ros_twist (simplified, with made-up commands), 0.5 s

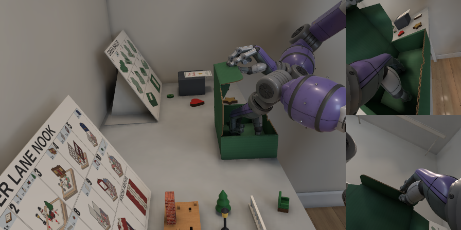R 544 -82 1001, 97 20 -16, 17 -1 99, 0, tips 15 40 124, 24 55 127, 6 55 125, -11 43 56. L 518 -5 797, 1 0 -100, -56 83 0, 68, tips 14 -5 124, 24 -87 125, 7 -87 125, -10 -40 65. Base. Camera 707 864 1273, 2 -92 -40, -100 1 -7

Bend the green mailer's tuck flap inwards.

right_twist: {linear: {x: -0.002, y: -0.001, z: -0.051}, angular: {x: -0.04, y: 0.52, z: -0.17}}
right_gripper: {position: 0.023}
right_thumb: {thumb_x: -0.002, thumb_y: -0.031, thumb_z: 0.001}
right_index: {index_x: -0.002, index_y: 0.035, index_z: -0.002}
right_middle: {middle_x: 0.001, middle_y: 0.029, middle_z: 0.000}
right_ring: {ring_x: 0.000, ring_y: -0.004, ring_z: 0.009}
left_twist: {linear: {x: 0.000, y: 0.000, z: 0.000}, angular: {x: 0.00, y: 0.00, z: 0.00}}
left_gripper: {position: 0.067}
left_thumb: {thumb_x: 0.000, thumb_y: 0.000, thumb_z: 0.000}
left_index: {index_x: 0.000, index_y: 0.000, index_z: 0.000}
left_middle: {middle_x: 0.000, middle_y: 0.000, middle_z: 0.000}
left_ring: {ring_x: 0.000, ring_y: 0.000, ring_z: 0.000}
cmd_vel: {linear: {x: 0.000, y: 0.000}, angular: {z: 0.000}}
